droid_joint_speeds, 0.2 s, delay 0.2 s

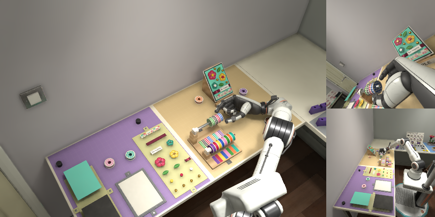R joints 51 54 75 25 128 -93, 570 -232 901, -14 98 -14, 99 15 0, 33, tips 21 29 177, 21 104 178, 9 62 105, -14 57 94, -30 55 85. Torso joints 384. Base. Camera -205 461 2147, 58 -27 -77, -43 -90 0

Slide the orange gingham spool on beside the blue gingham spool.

[-0.01, 0.07, -0.45, -0.16, 0.00, -0.08, 0.77, 0.000, 0.000, 0.000, 0.000, 0.000, 0.000, 0.000, 0.000, 0.000, 0.000, 0.000, 0.000, 0.000, 0.000, 0.000, 0.000, 0.000, 0.000, 0.00]
